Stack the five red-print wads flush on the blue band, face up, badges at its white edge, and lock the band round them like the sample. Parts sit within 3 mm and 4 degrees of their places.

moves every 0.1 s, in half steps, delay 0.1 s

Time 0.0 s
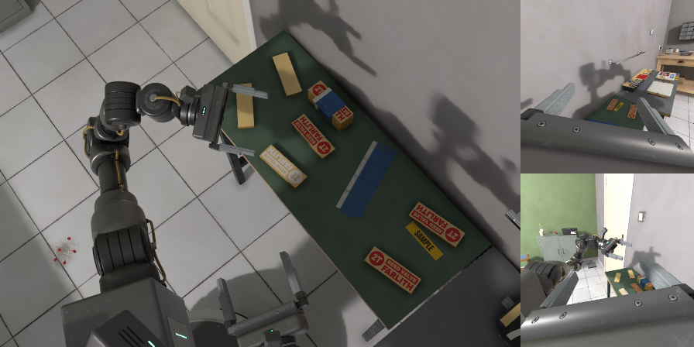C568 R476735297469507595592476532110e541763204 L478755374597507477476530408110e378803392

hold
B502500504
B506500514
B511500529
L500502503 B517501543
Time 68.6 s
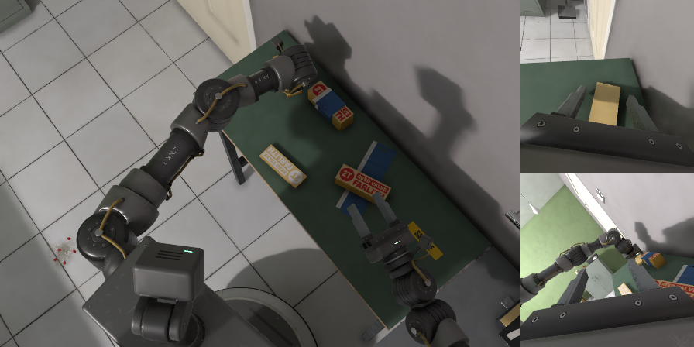C568 R532800347454483587574547548073e591791234 L485847470479571568595500530073e450776397

hold
hold
L499500501500498500468
hold
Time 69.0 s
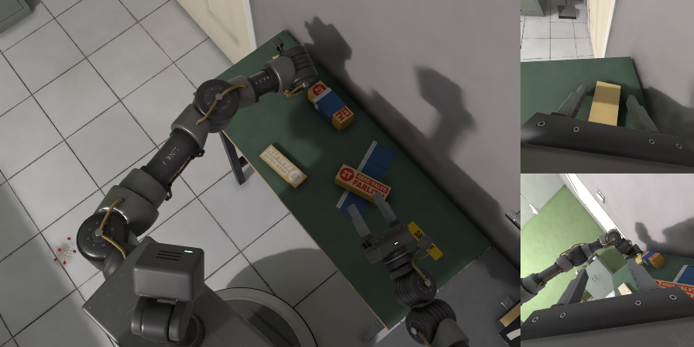C568 R532800347454483587574546548073e591791234 L485847470479570568595500530068e450776396

hold
hold
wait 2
L499498499500500500494
L499490499
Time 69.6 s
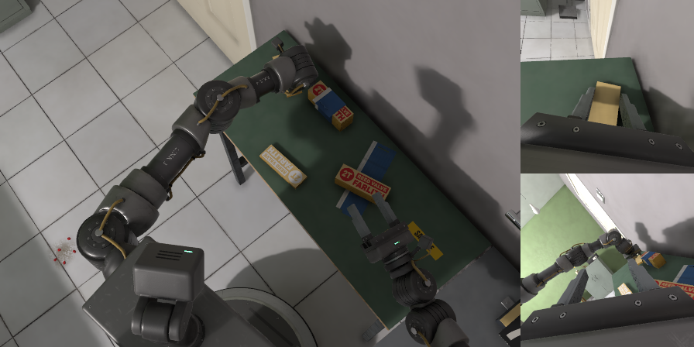C568 R532800347454483587574547548073e591791234 L485847470478570568595500530045e450776396

L499478499
L498464493497502497500
L501454487497502495500
L506450476494504489500
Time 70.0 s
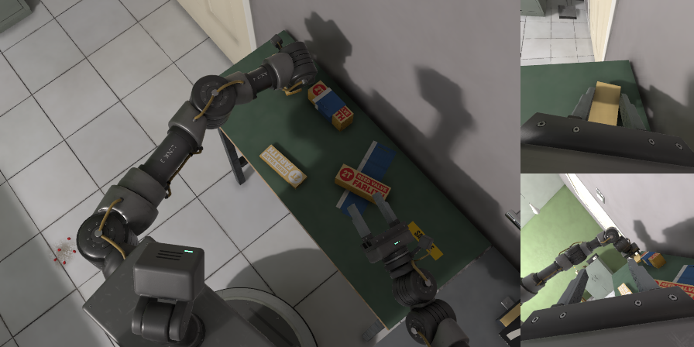C568 R532800347454483587574547548073e591791234 L485841469480572567596499529045e446771399

L513454461491506484500
L524464446487510475500e441458530
L532472434484512470500e438452525
L536478427481514467500e436450521
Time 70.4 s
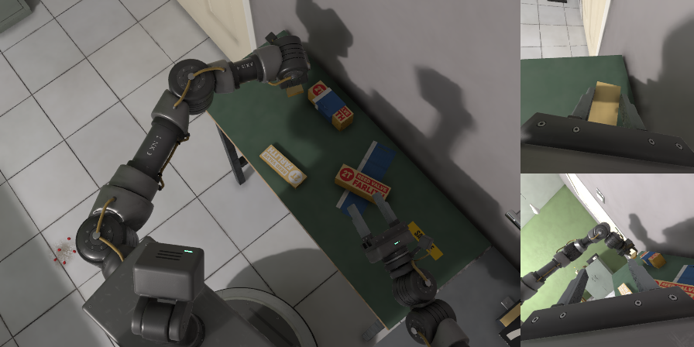C568 R532800347454483587574546548073e591790234 L489833459496578562596486524045e435762404

L537480426481514467500e439464518
L538480424480514466500e439484518
L538480424481514464500e437494516
L538480424481514464500
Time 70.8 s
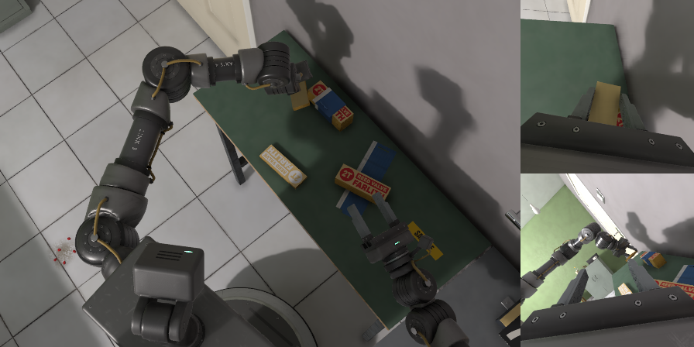C568 R532800347454483587574547548073e591791234 L497829444521584551592466518045e423757408

L538478424482516466500
L538476424480516466500e447524512
L538476424480514466500
L538478424481514464500
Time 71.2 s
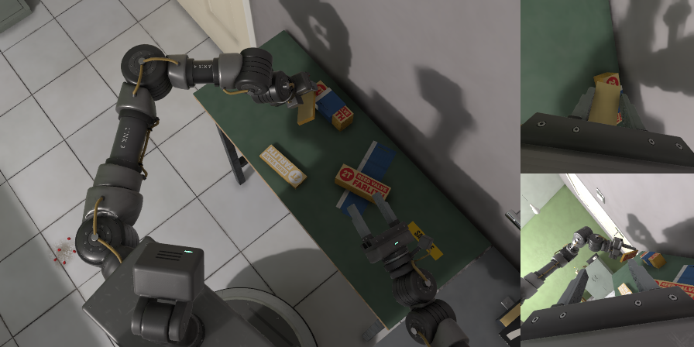C568 R532800347454483587574547548073e591791234 L504824429545582537584448515045e413761410

L537476423482514466500
L537474423482516466500
L537472423481516464500
L535474424481514464500
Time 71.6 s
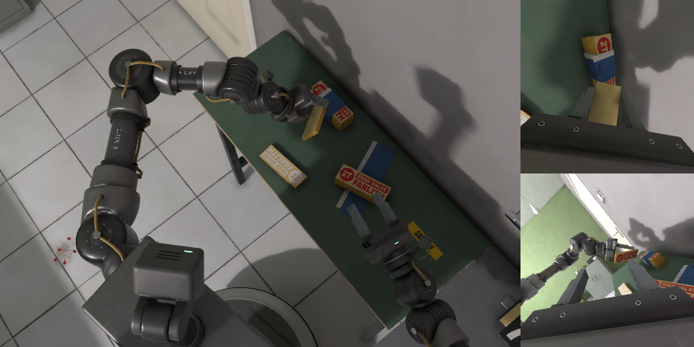C568 R532800347454483587574546548073e591791234 L511819413566572522571431514045e405767411

L537472423481514464500
L535472424482514466500e477534498
L535472424482516466500
L534472426482514466500
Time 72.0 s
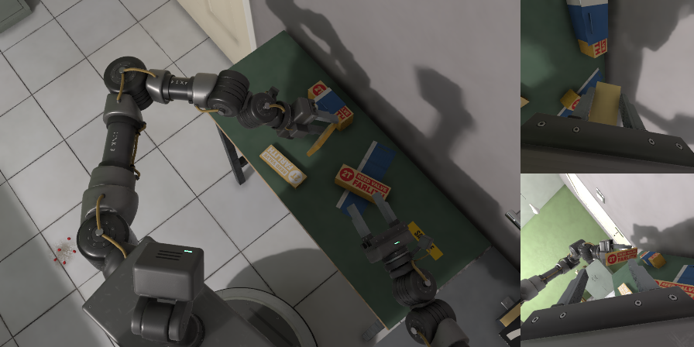C568 R532800347454483587574546548073e591791234 L518814398583556506554418518045e400774411

L533472424482514466500
L533470424482514466500
L531470426482514466500
L527472433485514468500
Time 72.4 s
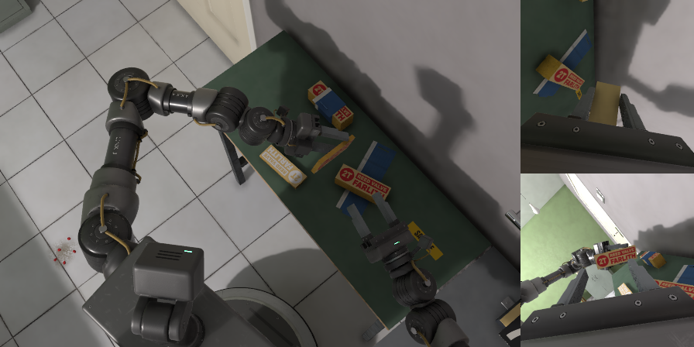C568 R532800347454483587574546548073e591791234 L525808382593535492536410524045e400785409

L522476445487512472500
L515482459490508481500
L510488474492504488500
L505494486
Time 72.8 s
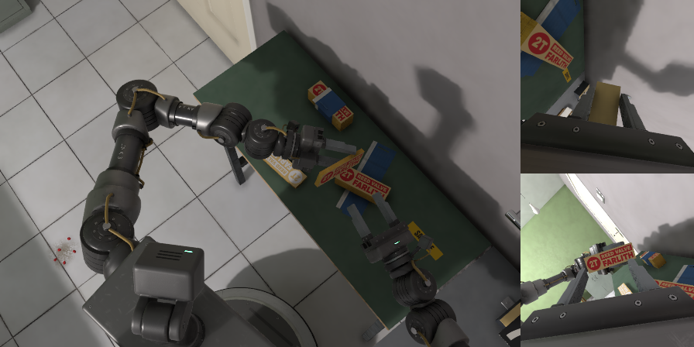C568 R532800347454483587574546548073e591791234 L528804373597520484524408529045e402793407

L503498494500502497500
hold
L500500500500500500500
hold
hold
